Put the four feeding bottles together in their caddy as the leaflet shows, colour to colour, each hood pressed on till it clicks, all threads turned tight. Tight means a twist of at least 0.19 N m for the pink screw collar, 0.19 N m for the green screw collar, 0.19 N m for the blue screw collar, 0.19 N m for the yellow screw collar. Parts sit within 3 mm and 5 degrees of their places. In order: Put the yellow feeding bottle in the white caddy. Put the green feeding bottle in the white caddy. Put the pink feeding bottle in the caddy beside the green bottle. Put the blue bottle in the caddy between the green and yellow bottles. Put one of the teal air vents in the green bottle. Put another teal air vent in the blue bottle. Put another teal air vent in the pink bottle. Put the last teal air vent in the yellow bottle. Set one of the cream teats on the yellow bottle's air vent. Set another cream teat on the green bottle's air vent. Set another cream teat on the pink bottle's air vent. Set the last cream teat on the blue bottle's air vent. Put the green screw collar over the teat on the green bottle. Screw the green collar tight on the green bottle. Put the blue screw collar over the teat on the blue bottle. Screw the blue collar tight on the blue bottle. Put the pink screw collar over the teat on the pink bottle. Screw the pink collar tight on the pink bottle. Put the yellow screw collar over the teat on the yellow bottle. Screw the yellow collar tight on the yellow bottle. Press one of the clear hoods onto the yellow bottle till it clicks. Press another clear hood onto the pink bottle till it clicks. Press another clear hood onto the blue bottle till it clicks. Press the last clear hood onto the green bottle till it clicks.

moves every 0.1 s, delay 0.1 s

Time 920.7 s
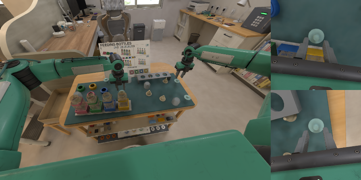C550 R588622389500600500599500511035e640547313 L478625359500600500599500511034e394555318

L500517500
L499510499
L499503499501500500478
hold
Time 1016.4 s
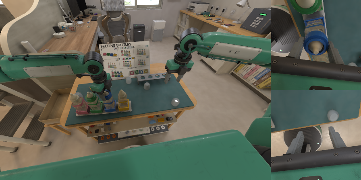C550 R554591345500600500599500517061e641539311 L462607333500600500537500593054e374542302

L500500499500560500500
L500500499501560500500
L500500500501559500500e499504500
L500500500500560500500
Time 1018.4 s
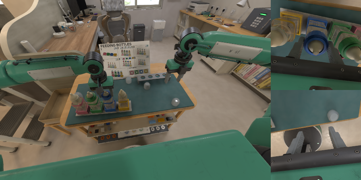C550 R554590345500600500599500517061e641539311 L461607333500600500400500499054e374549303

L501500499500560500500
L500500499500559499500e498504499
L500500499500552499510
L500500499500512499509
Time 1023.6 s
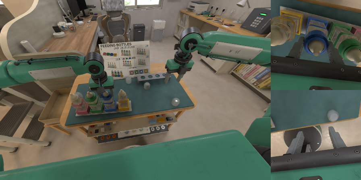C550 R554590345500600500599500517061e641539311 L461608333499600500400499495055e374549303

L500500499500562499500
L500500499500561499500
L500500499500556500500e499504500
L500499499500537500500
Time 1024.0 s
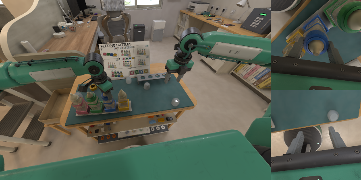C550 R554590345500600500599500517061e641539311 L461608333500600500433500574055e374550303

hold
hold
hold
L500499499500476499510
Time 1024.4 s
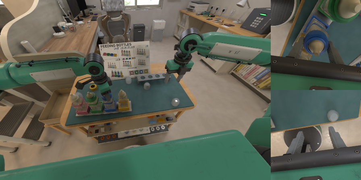C550 R554591345500600500599500517061e641539311 L462609333500600500451500587055e374551303

L500499499500451499508e501497500
L500499499500440500500
L500499499500439500500
L500499499501438500500
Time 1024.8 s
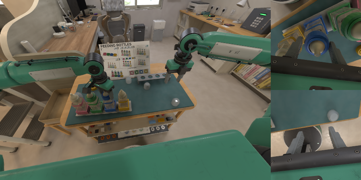C550 R554590345500600500599500517061e641539311 L462608333500600500408500538063e374550303

L499500499501439500500e500499500
L499500499500439500500
L499499499500439499500e499497499
L500499499500439499500
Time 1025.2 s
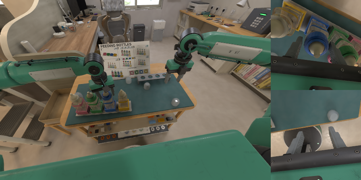C550 R554590345500600500599500517061e641539311 L462609333500600500412500452063e374550303

L500499499500439500500
L500500499500438500500e502497501
L500499499500439500500
L500499499500439500500
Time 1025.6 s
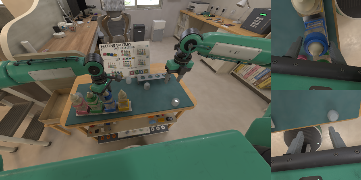C550 R554591345500600500599500517061e641539311 L462609333500600500482500402063e374548303

L499499499500439500500e500497500
L499500499500439500500
L500499499500439500500
L500499499500438499500e501498500
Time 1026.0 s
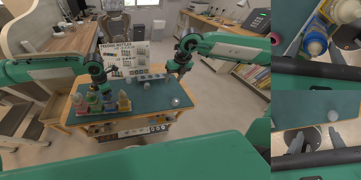C550 R554590345500600500599500517061e641539311 L462609333500600500565500424063e374547303

L500499499501439499500
L499499499501439500500
L499499498500439500500e500497500
L500499499500439499500
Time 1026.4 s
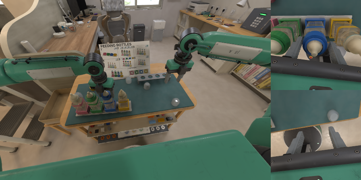C550 R554590345500600500599500517061e641539311 L462608333500600501600500503063e374546303

L500500499500439499500
L500500499500439500500e501498501
L499499499500439500500
L500499499500439500500e500496500
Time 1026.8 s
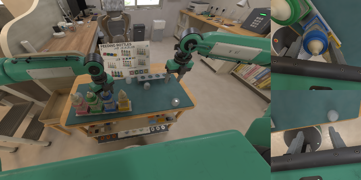C550 R554590345500600500599500517061e641539311 L462609333500600500562500579063e374545303

L499499499500446499488
L500499499501488500500
L499499499501533500500e500501500
L500500499500557500500
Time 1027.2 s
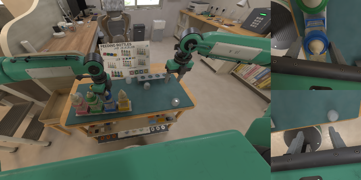C550 R554590345500600500599500517061e641539311 L462608333500600500524500597063e374544302

L499500499500561500500
L500500499500561500500e501505501
L500500500500561500500
L500500500500561501500e500502501
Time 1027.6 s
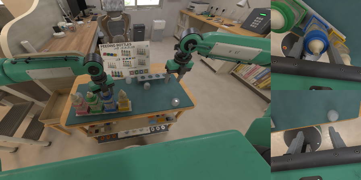C549 R554590345500600500599500517061e641539311 L462608333500600500590500544055e374545302

L500500500500562500500
L500500499500562500500
L500500499500561500500e501503501
L500500499501561500500
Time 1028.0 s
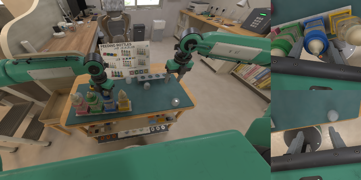C550 R554590345500600500599500517061e641539311 L462608333500600500591500458055e374547303

L500500499500561500500
L500500499500561500500e499502500
L500500499500562500500
L500500499500562500500
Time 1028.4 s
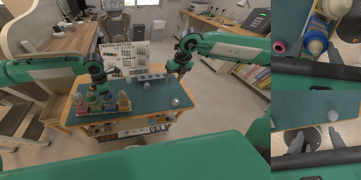C550 R554590345500600500599500517061e641539311 L462609333500600500525500403055e374548303

L500500499500562500500e501504501
L500501499500561499500
L500501499501561499500e499501499
L500501499501561499500
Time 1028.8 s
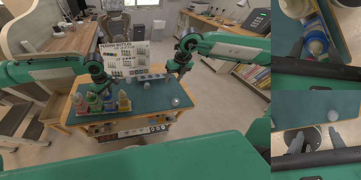C550 R554590345500600500599500517061e641539311 L461608333500600499440499420055e374548303

L501500500501562500500
L501500500500562500500
L501500500500561499500e500502500
L500500499500562499500
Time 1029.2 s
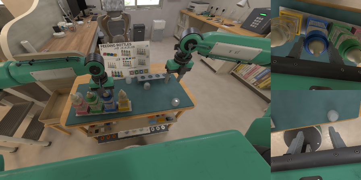C550 R554590345500600500599500517061e641539311 L462609333499600499400499496055e374550303

L500500499500561499500
L500500499500561499500e498505499
L500500499500553499510
L500500499500513499508
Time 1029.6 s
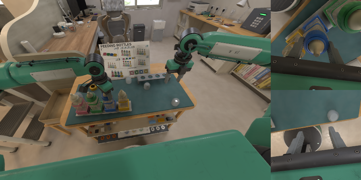C550 R554591345500600500599500517061e641539311 L462609333499600500433499574055e374551303

L500500499500468499500e501499500
L500499499500443499500
L500499499500438499500
L499498499500439500500e500497500
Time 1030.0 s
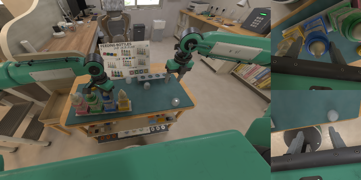C550 R554590345500600500599500517061e641539310 L462609333500600500408500539063e374550303

L499499499500439500500
L500499499501439500500
L500500499500438500500e501500501
L500499499500439500500
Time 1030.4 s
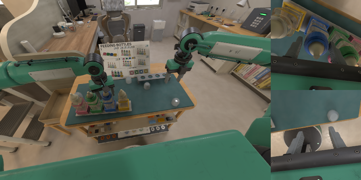C550 R554590345500600500599500517061e641539311 L462609333500600500412500453063e373549303

L500499499500439500500e502497501
L500500499500439500500
L499499499500439500500
L499499499500439500500e500497500
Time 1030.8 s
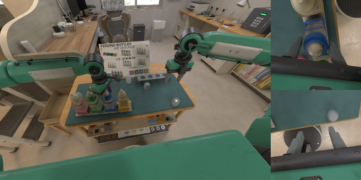C550 R554590345500600500599500517061e641539311 L462609333500600500481500402063e374548303

L499500499501438500500
L500499499501440500500
L500499499500439499500e501498500
L500499499500438499500
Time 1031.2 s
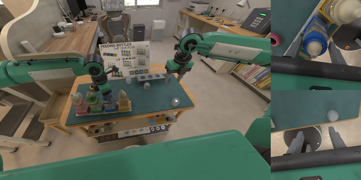C550 R554591345500600500599500517061e641539311 L462609333500600500564500423063e374548303

L500499499500438499500
L500499499500439500500e501498501
L499500499500439500500
L499500499500439500500e501495500
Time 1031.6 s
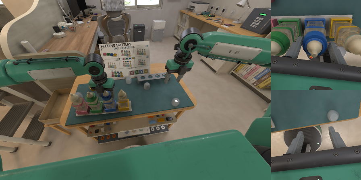C550 R554591345500600500599500517061e641539311 L462609333500600500600500501063e374547303

L499500499500439499500
L500498499501439500500
L500499499501443500500
L500499499500464500500
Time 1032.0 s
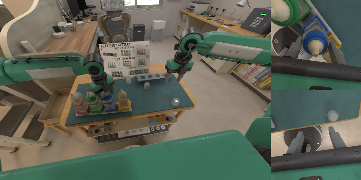C550 R554590345500600500599500517061e641539311 L462609333500600500563500578063e374545302

L499499499500485499500
hold
hold
L499500499500501500488
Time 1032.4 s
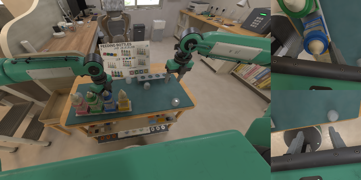C550 R554590345500600500599500517061e641539311 L462609333500600500543499590063e374545302

L499500499500504500500
L499499499500523500500e500499500
L499499499500544500500
L499500499500555500500
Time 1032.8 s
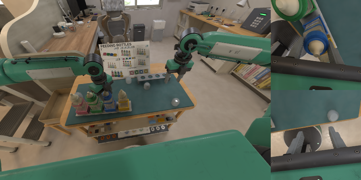C550 R554591345500600500599500517061e641539311 L461609333500600500562500578055e373545302

L499500500500556501500e500503501
L499499500500556501500
L500500499500557501500e500501501
L500500499501557500500
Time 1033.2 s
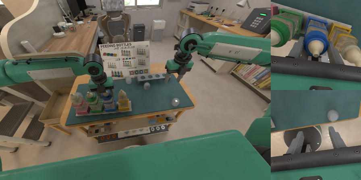C550 R554591345500600500599500517061e641539311 L461609333500600500600500509055e373547302

L499500499501557500500
L499500499500557500500e500501500
L500500499500556501500
L500499499500556501500
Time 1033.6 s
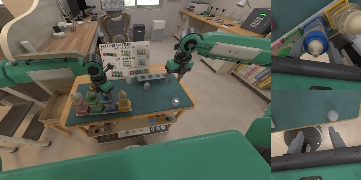C550 R554591345500600500599500517061e641539311 L461609333501600500574499433055e373547302

L500500499500557501500
L499500500500556500500e499503500
L499500499501556500500
L500500499501556500500
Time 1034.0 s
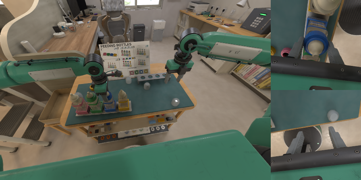C550 R554591345500600500599500517061e641539311 L461610333500600499502499400055e373549302

L500499499501557500500e502500501
L500500500500557500500
L500500500500556500500
L500500499501557500500e499504500
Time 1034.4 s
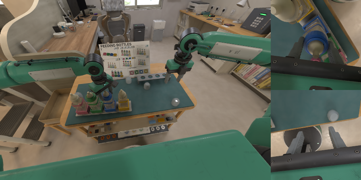C550 R554590345500600500599500517061e641539311 L461609333500600499428499431055e373549303

L500500499501556499500
L500500499501556499500e499501499
L500499499500556500500
L500499499500557500500
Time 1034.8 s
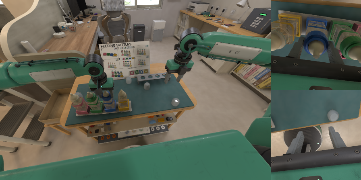C550 R554590345500600500599500517061e641539311 L461610333500600500400500504055e373550303

L500499499500493500500e499501500
hold
hold
hold
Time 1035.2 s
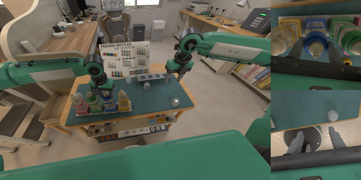C550 R554590345500600500599500517061e641539311 L461610333500600500400500508055e373550303

hold
L500500499500515500500
L500500499500529500500
L500500499500535500500
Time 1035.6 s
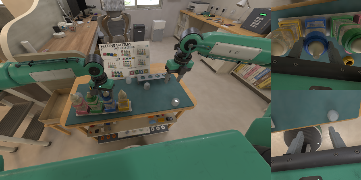C550 R554591345500600500599500517061e641539311 L461610333500600500402500522055e373550303

L499500499500534500500e501498500
L499499499500522500500
hold
L500499499
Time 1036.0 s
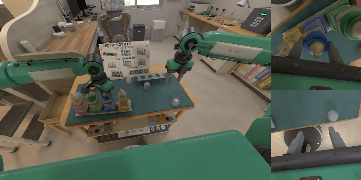C550 R554590345500600500599500517061e641538311 L461609333500600500417500555055e373549302

hold
L500499499500501500516
L500498499
L500497499
hold
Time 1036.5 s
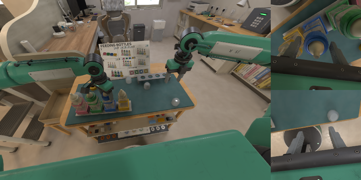C550 R554590345500600500599500517061e641538311 L461609333500600500417500556071e373549302

L499497499
L499488499
L500477499
L500467499
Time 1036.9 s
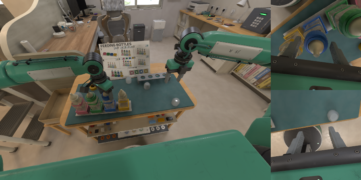C550 R554590345500600500599500517061e641538310 L461607333500600500417500556071e373548302

L499463499500499500500
L497470500500492500500
L494482501500482500500
L490491504500468500500e497491495
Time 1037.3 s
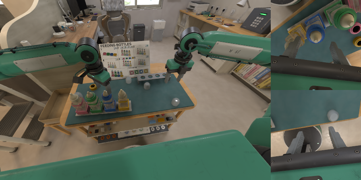C550 R554590345500600500599500517061e640538311 L461593334500600500415500553071e373542301

L487494506500456500500e494492493
L486496507500450500500e492495492
L486498507500448500500e494496493
L485499508501447500500e493496492
